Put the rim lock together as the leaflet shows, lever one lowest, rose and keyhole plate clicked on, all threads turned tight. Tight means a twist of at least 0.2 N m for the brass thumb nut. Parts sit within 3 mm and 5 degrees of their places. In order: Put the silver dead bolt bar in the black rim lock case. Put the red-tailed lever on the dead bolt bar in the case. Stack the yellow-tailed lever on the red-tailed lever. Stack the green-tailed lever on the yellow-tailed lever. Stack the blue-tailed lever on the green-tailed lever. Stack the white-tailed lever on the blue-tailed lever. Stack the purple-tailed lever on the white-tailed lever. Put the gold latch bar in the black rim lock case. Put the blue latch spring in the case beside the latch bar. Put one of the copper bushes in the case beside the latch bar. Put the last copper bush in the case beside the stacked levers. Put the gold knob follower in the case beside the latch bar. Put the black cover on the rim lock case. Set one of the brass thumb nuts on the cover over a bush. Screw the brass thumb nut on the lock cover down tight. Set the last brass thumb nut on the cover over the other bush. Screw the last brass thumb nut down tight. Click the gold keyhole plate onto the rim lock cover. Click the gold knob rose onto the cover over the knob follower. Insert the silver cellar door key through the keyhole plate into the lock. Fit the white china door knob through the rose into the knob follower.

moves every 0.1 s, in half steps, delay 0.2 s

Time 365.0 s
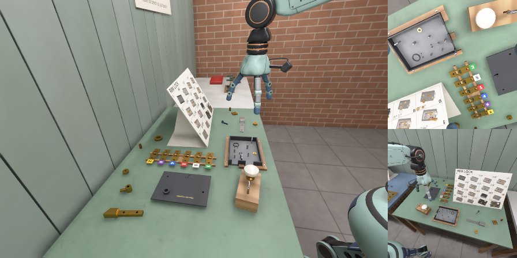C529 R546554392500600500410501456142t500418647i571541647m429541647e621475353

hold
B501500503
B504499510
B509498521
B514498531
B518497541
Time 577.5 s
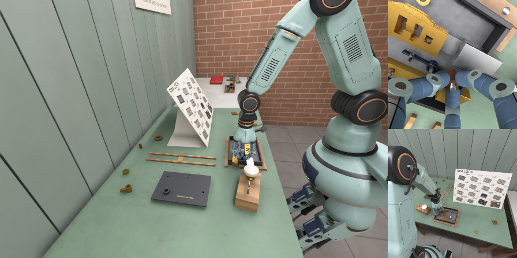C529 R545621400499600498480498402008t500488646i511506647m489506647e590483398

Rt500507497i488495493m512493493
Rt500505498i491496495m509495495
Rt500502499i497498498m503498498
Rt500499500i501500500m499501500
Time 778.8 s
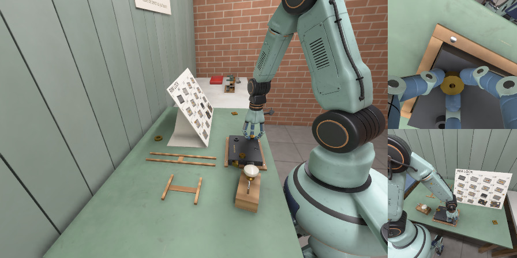C529 R566617434500600500466500406020t500482646i516509646m485510646e575480391

R500498500500610500500t500515493i482489489m519487488
R500498500500610500500i481489489m520486488
R502498500500610500500
R502498500498610500500
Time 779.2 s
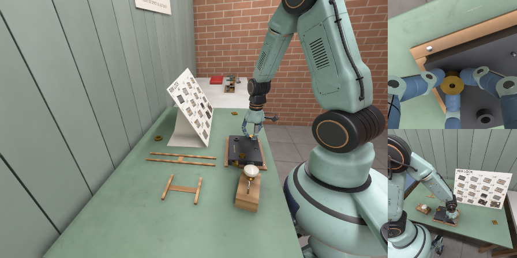C529 R566617434500600500405500470020t500482646i515509646m485510646e575480391

R502498500498610500500
R502500500500610500500
R500500500500610500500
R500498500500610500500
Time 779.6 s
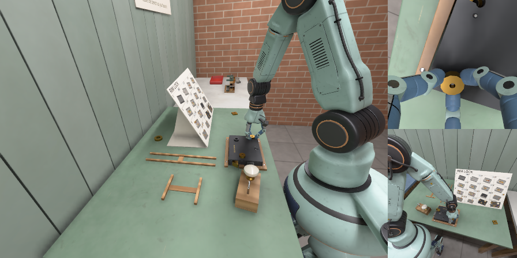C529 R566617434500600500413500549020t500482646i515509646m485510647e575480391

R502498500500608500500
R502500500500608500500
R500500500498608500500
R500498500498610500500
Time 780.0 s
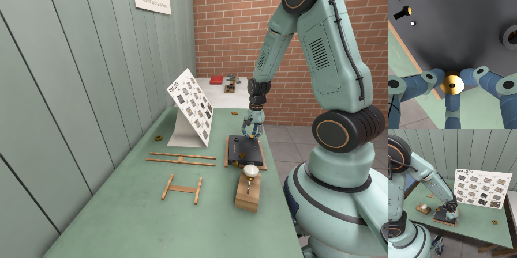C529 R566617434500600500467500594020t500482646i515509646m485509647e575480391

R500498500500610500500
R500500500502610500500i482488488m518486488
R500500500500610500500
R500498500500610502500
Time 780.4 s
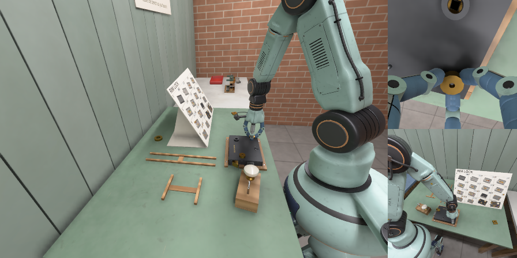C529 R566618434500600499547500588020t500482646i515509646m485509647e575480391

R500498500500610500500
R500500500500610500500
R500500500500610500500
R500498500500610500500
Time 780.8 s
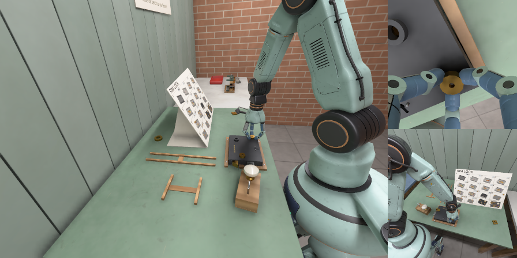C529 R566618434500600500597500526020t500482646i515509646m485509647e575480391

R498500500500608500500
R498500500500610500500
R500498502500610500500
R500500502500602498500t500512494i486491492m514489491
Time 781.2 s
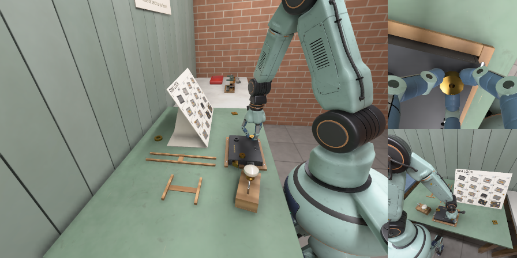C529 R566618434499600500585501447020t500482646i515509646m485509647e575480391

R500500502500564498500t500504498i495497498m505496498
R500498502500524500500t500499500i501500500m499500500
Rt500497500i503501500m498501500
Rt500495500i504502500m497502500
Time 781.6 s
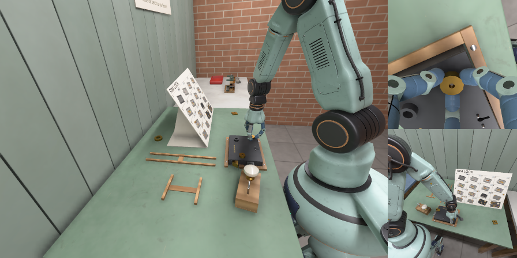C529 R566617434500600500540500408022t500481646i516510646m483510647e575480391

hold
Rt500498500m498501499
Rm498501499
R500502498500492500500
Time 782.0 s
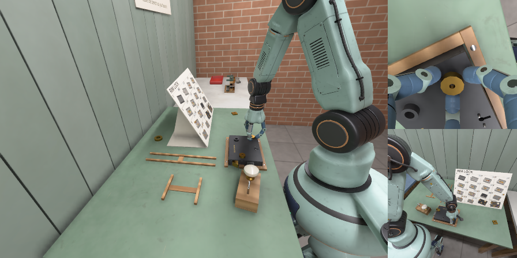C529 R566617435500600500540500408030t500476646i520511646m480512647e575480391

R500502500500454500500i501501500
R500500500500414500500t500499500
R500500500502396500500
R500500500502392500500
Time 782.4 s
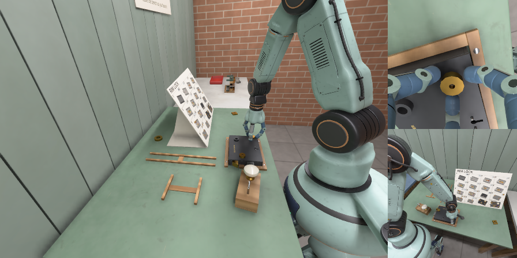C529 R566618434500600500561500420032t500476646i520512646m479512646e575480391

R500500500500390500500
R500500500500390500500
R500500500500390500500
R500500500500390500500
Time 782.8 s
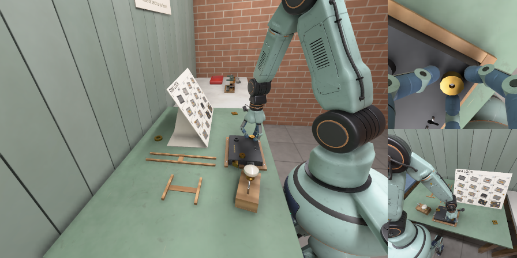C529 R566618434500600500600500499033t500475646i521512646m479512646e575480391

R500500500500390500500
R500500500500390500500
R500500500500390500500
R500500500500392500500
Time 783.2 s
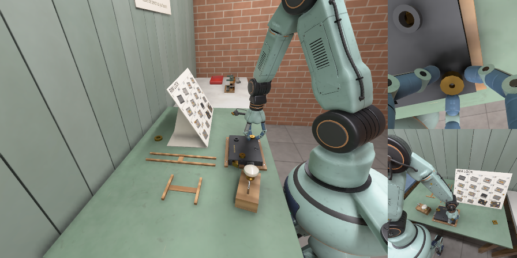C529 R566618434500600500568500573033t500475646i521512646m479512646e575480391

R500500500500390500500
R500500500500390500500
R500500500500390500500
R500500500500392500500
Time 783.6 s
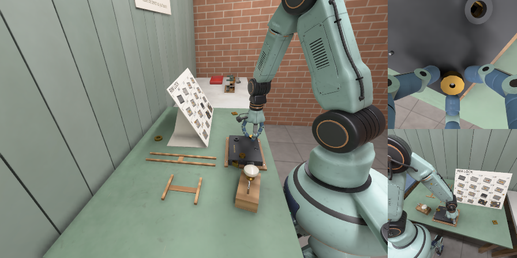C529 R566618434500600500493500600033t500475646i521512646m479512646e575480391

R500500500500390500500
R500500500500390500500
R500500500500390500500
R500500500500390500500
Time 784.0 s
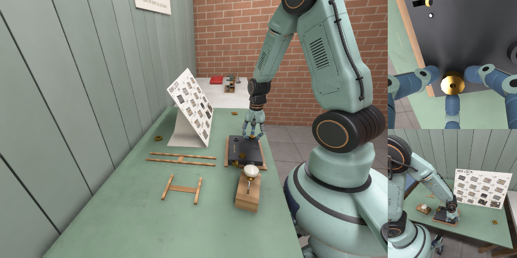C529 R566618434500600500422500563033t500475646i521512646m479512646e575480391

R500500500502392500500
R500500500502390500500
R500500500500390500500
R500500500500392500500
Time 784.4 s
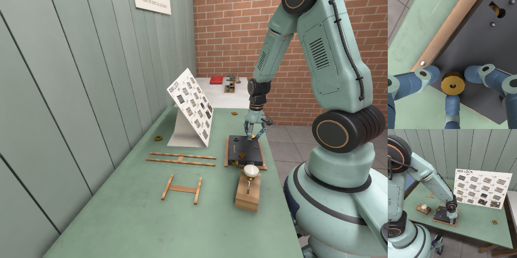C529 R566618434500600500400500496033t500475646i521512646m479512646e575480391

R500500500500392500500
R500500500502392500500
R500500500502392500500
R500500500500398500500
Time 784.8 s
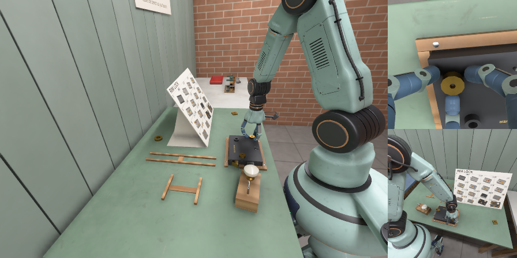C529 R566618434500600500435500424033t500475646i521512646m479512646e575480391

R500500500500436500500
hold
hold
hold
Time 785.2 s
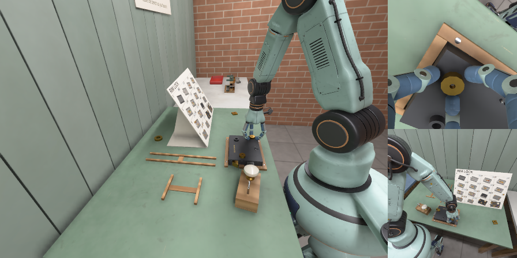C529 R566618434500600500489500401033t500475646i521512646m479512646e575480391

Rt500504500i496497500m503498500
hold
Rt500504500m503498500
Rt500504500i496498500m504498500
Rt500504500i499500500m504498500
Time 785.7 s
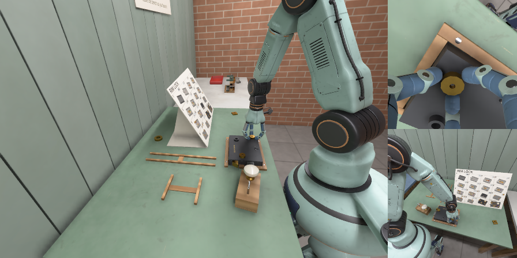C529 R566618434500600500489500401026t500479646i518510647m482511646e575480391

Rt500502500m504498500
Rt500505498i492495496m506496497
Rt500510495i485491492m512493493
R500500500500524500500t500511495i484491492m513492492
R500498500500568498500
R500498500498598498500i485493493
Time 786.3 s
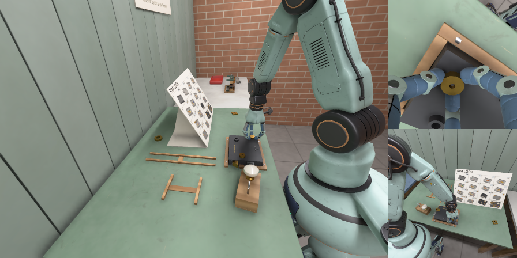C529 R566618434500600500486500401021t500482646i516508646m484510646e575480391

R498498500498608500500t500511495i485493492m514491492
R500498500500610500500t500512494i483492491m516490491
R500498500500610500500t500514493i480491489m517489490
R500498500500610500500t500514493i480490488m518488489
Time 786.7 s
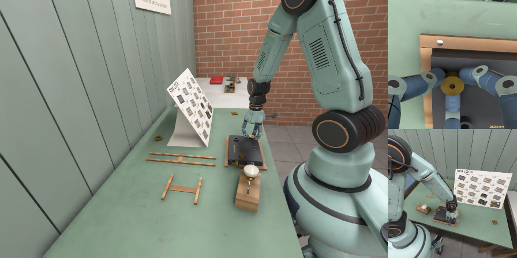C529 R566618434500600499425500434020t500482646i516508646m484510646e575480391

R500498500500610500500
R500498500500610500500
R500498502500612500500
R500498502500610500500
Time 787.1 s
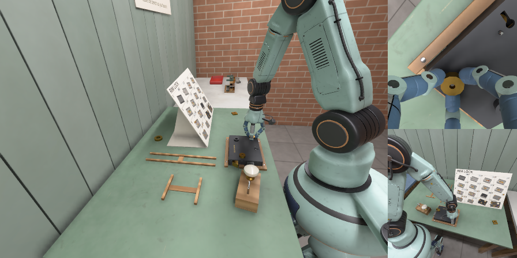C529 R566618434500600499400500500020t500482646i516508646m484509646e575480391

R500498502500608500500i479491489
R500498502500610500500
R500498502500610500500
R500498500500608502500
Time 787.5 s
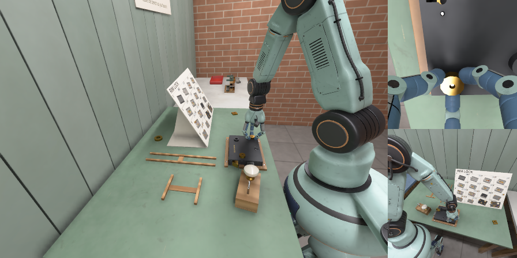C529 R566618434500600500432500574020t500482646i516508646m484509646e575480391

R502498500500610502500
R502498500500610500500
R502498500500610500500
R502498500500608500500
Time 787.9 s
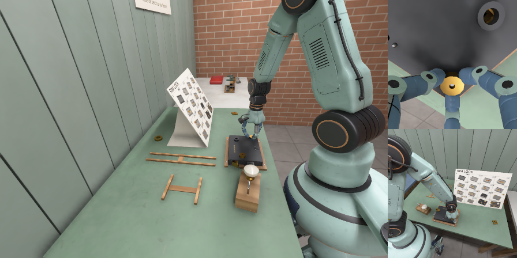C529 R566618434499600500508500600020t500482646i516508646m484509646e575480391

R502498500500610500500
R502500500500610500500i479492488
R502500500500608500500
R502498498498610500500
